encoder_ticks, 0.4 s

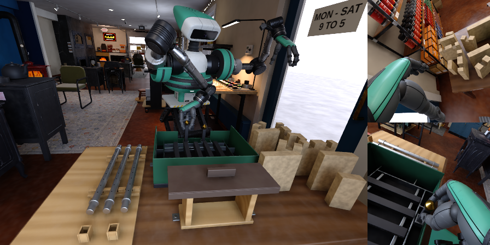R joints 123 15 -129 129 -81 92 37, 317 -150 117, 30 -13 -94, -32 -95 2, 3, tips 15 33 124, 16 59 126, 7 45 63, -10 42 56, -22 41 51. L joints -4 85 61 125 94 -103 31, 352 363 426, 0 1 -100, -100 0 -1, 96, tips 15 12 123, 21 -106 124, 4 -106 125, -13 -107 122, -28 -104 102. Torso joints 245. Base. Camera 996 -485 455, -84 39 -38, 41 91 4
3452,2222,582,3519,1127,3099,2468,3,15,33,124,16,59,126,7,45,63,-10,42,56,-22,41,51,1998,3014,2748,3465,3118,882,2398,96,15,12,123,21,-106,124,4,-106,125,-13,-107,122,-28,-104,102,245,0,0,2048

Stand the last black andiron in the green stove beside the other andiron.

3431,2210,568,3509,1109,3087,2479,0,17,51,118,19,41,119,7,45,63,-11,42,56,-21,41,51,1998,3013,2748,3465,3118,882,2398,96,15,12,123,21,-106,124,4,-106,125,-13,-107,122,-28,-104,102,245,0,0,2048
